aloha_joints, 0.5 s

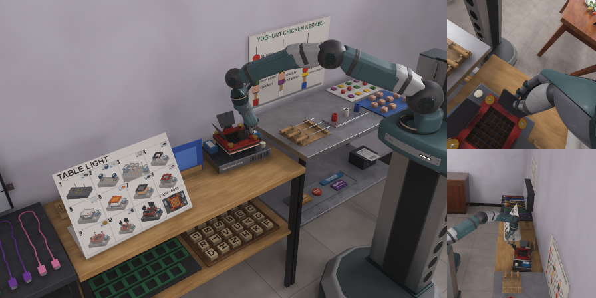R joints 50 62 53 78 -133, 425 -497 192, -20 -45 -87, 3 88 -47, 0, tips 16 41 124, 24 54 125, 7 53 125. Torso joints 733. Base. Camera 1295 674 1033, -45 -71 -54, -83 56 -3
[0.881, 1.086, 0.924, 1.353, -2.320, 0.00, 0.016, 0.041, 0.124, 0.024, 0.054, 0.125, 0.007, 0.053, 0.125, 0.733, 0.000, 0.000, 0.000]

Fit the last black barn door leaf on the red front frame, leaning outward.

[0.881, 1.117, 0.895, 1.360, -2.329, 0.00, 0.017, 0.054, 0.119, 0.023, 0.048, 0.123, 0.006, 0.045, 0.121, 0.733, 0.000, 0.000, 0.000]
